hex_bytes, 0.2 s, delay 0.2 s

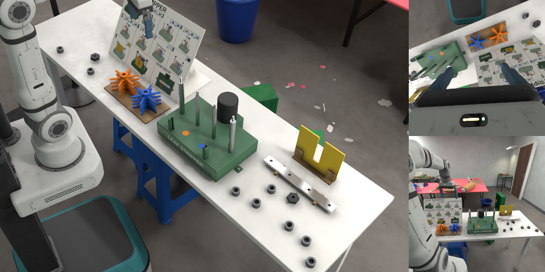R -192 881 1242, 0 100 0, -49 0 87, 110. Base. Camera 1252, 1 75 66, 100 -1 0

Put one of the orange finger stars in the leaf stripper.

7FA800802800800800000868800800
